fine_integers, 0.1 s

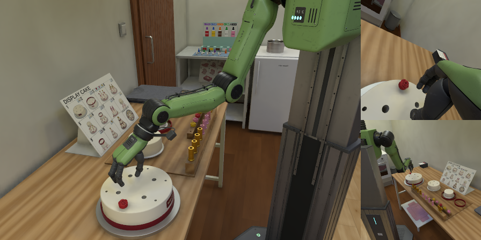R 603 -212 155, 3 -14 -99, 100 6 2, 43, tips 15 18 124, 24 76 126, 6 75 125, -10 41 65. Base. Camera 856 431 676, -52 -73 -44, -81 59 -3
60261,-21201,15533,20706,21966,-1233,4258,1489,1810,12408,2367,7604,12575,608,7532,12498,-1022,4062,6473,0,0,0

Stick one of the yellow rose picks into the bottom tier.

54600,-24973,15319,22125,20773,-1262,4275,1527,1788,12410,2363,7609,12573,604,7537,12495,-1025,4070,6508,7,-7,-1
